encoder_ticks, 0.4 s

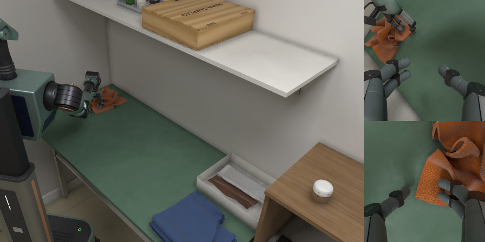R joints 42 -15 53 -8 -90 36, 640 -85 25, 10 7 -99, 89 -45 6, 46, tips 0 -32 145, 12 31 147, -12 31 146. L joints 9 -5 118 29 -101 5, 505 94 137, 35 -55 -76, -91 0 -41, 46, tips 0 32 145, 12 -31 147, -12 -31 147. Torso joints 694. Base. Camera -1070 -880 1243, 81 12 -58, 17 -98 4
2528,1880,2656,1961,1027,2455,46,0,-32,145,12,31,147,-12,31,146,2152,1995,3386,2381,896,2106,46,0,32,145,12,-31,147,-12,-31,147,694,0,0,2048

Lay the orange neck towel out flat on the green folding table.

2529,1881,2638,1956,1042,2457,46,0,-33,146,12,31,147,-12,31,146,2152,1995,3386,2381,896,2106,46,0,32,145,12,-30,147,-12,-30,147,694,0,0,2048
